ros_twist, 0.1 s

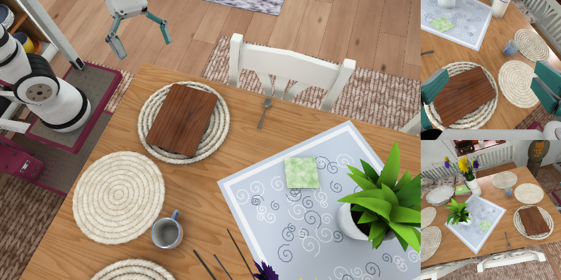R 676 121 1115, 57 -57 -59, -50 -81 30, 120. Camera 1022 -261 1639, -20 36 -91, 94 35 -7

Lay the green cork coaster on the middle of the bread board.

twist: {linear: {x: 0.001, y: 0.002, z: 0.005}, angular: {x: 0.00, y: 0.00, z: 0.00}}
gripper: {position: 0.120}
